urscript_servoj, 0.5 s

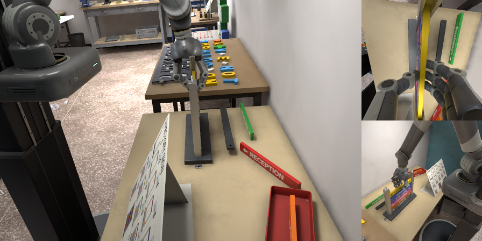R joints -55 31 -24 124 16 27 0, 455 250 233, 12 1 -99, 98 13 12, 6, tips 0 -15 174, 30 14 177, 0 14 177, -30 14 177. Torso joints 893. Base. Camera 607 -716 623, -19 86 -48, 98 17 -9
servoj([-0.9633, 0.5418, -0.4156, 2.1594, 0.2856, 0.4659, -0.0018])
rq_move(246)
set_thumb([0.000, -0.015, 0.174])
set_index([0.030, 0.014, 0.177])
set_middle([0.000, 0.014, 0.177])
set_ring([-0.030, 0.014, 0.177])
set_torso([0.893])
set_base([0.000, 0.000, 0.0000])

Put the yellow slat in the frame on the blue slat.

servoj([-0.9379, 0.5603, -0.3877, 2.1621, 0.3130, 0.4299, -0.0103])
rq_move(235)
set_thumb([0.000, -0.019, 0.175])
set_index([0.030, 0.018, 0.178])
set_middle([0.000, 0.017, 0.178])
set_ring([-0.030, 0.017, 0.178])
set_base([0.000, 0.000, -0.0001])
